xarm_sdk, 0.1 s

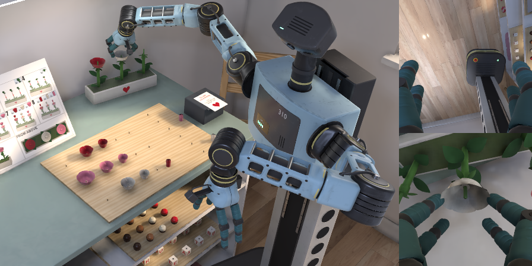R 258 -818 987, -5 -50 -86, 99 -10 1, 52, tips 19 -34 131, 19 34 131, -19 31 131, -19 -30 130. L 447 233 1110, 0 0 -100, 0 -100 0, 112, tips 19 66 131, 19 -66 131, -19 -66 131, -19 66 131. Base. Camera 960 917 2012, -43 -67 -61, -87 49 8
right.set_servo_cartesian([257.8, -817.7, 986.8, 179.5, 30.3, 83.9])
right.set_gripper_position(392)
right.move_thumb(18.5, -33.7, 131.3)
right.move_index(18.6, 34.0, 130.9)
right.move_middle(-18.6, 30.7, 130.9)
right.move_ring(-18.6, -30.4, 130.4)
left.set_servo_cartesian([447.3, 232.7, 1110.2, -180.0, 0.1, 0.0])
left.set_gripper_position(850)
left.move_thumb(18.6, 66.1, 131.0)
left.move_index(18.6, -66.1, 131.0)
left.move_middle(-18.6, -66.1, 131.0)
left.move_ring(-18.6, 66.1, 131.0)
base.move(0.0, 0.0, 0.0)

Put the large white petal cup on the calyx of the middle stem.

right.set_servo_cartesian([258.4, -817.0, 983.7, 179.5, 30.3, 83.9])
right.set_gripper_position(276)
right.move_thumb(18.5, -32.2, 130.3)
right.move_index(18.6, 30.5, 131.4)
right.move_middle(-18.6, 30.9, 130.9)
right.move_ring(-18.6, -30.5, 130.3)
left.set_servo_cartesian([447.1, 232.6, 1110.2, -180.0, 0.1, 0.0])
base.move(-0.2, -0.1, 0.0)
